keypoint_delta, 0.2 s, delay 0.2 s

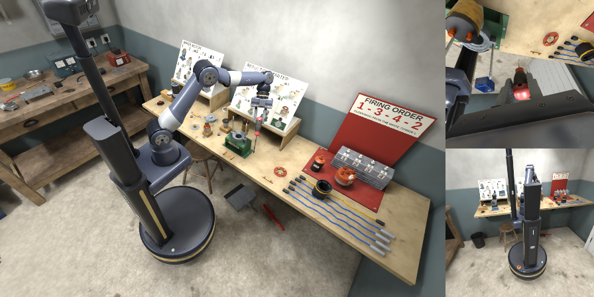R 198 697 865, -11 81 -57, 99 4 -12, 31. Base. Camera 1771, 0 73 69, 100 0 0

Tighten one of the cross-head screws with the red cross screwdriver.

R421416549540489475519499508 B500500500
